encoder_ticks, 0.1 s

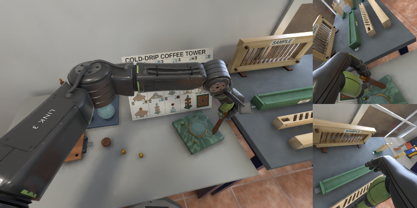R joints 92 64 -54 79 -127 101 -139, 521 -523 1091, -1 0 -100, 76 -64 0, 96, tips 15 -12 123, 21 106 124, 4 106 125, -13 107 122, -28 104 102. L joints 88 -9 -91 76 75 -54 22, 422 -245 886, -1 -1 -100, -39 92 0, 12, tips 15 -32 124, 24 -58 125, 7 -61 125, -10 -43 56, -22 -42 51. Torso joints 343. Base. Camera 101 -2 1309, 66 2 -75, 2 -100 0
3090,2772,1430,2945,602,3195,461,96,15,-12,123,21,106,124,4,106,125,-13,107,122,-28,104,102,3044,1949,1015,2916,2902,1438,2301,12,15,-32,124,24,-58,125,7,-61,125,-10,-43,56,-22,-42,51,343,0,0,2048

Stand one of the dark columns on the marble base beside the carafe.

3090,2772,1430,2945,602,3195,461,96,15,-12,123,21,106,124,4,106,125,-13,107,122,-28,104,102,3029,1951,1007,2917,2888,1451,2304,0,17,-50,118,22,-50,122,6,-51,120,-10,-43,56,-21,-42,51,343,0,0,2048
